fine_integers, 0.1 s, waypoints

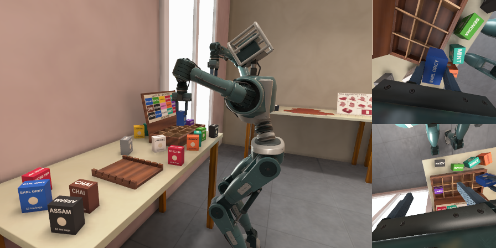R 298 -187 400, 0 0 -100, 0 100 0, 110. L 416 105 196, 0 1 -100, -100 -9 0, 43. Base. Camera -45 1246 405, 34 -91 -22, -93 -36 2
29833,-18742,39982,-4,31405,-3,11000,41572,10483,19634,-23140,21111,141,4292,0,0,0

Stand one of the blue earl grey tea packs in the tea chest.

29843,-18720,39987,-8,31408,18,11000,42503,6900,19034,-21811,22486,-4,4192,-9,-8,-2
